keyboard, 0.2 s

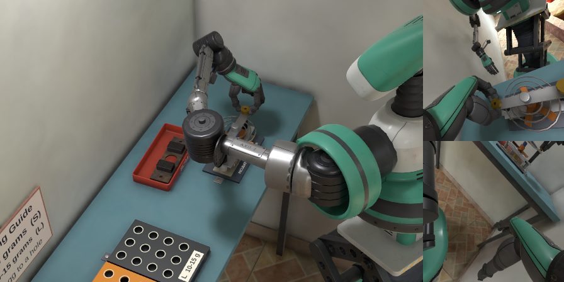R 465 1430 1321, 0 100 1, -99 0 17, 96, tips 15 -12 123, 21 106 124, 4 106 125, -12 107 122, -28 104 102. L 94 1205 1361, 1 100 1, -99 0 13, 19, tips 15 -29 124, 24 -63 126, 7 -62 125, -10 -40 57, -21 -41 52. Base. Camera 2123, 0 70 71, 100 0 0

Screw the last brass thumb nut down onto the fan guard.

L> e3 thumb -1 8 2 index 1 -5 1 middle 0 -4 1 ring 0 1 1 little 0 0 2
